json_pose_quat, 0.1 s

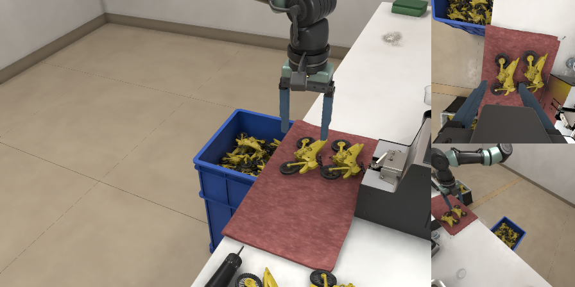R 452 -259 833, 0 0 -100, 76 -65 0, 64. Camera 169 -836 1314, 15 77 -62, 96 -26 -9
{"arm": {"position": [0.452, -0.259, 0.833], "rotation": [0.001, -0.908, -0.418, -0.001], "gripper": 0.064}}

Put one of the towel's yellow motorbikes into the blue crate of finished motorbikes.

{"arm": {"position": [0.454, -0.259, 0.828], "rotation": [0.001, -0.907, -0.420, -0.001]}}
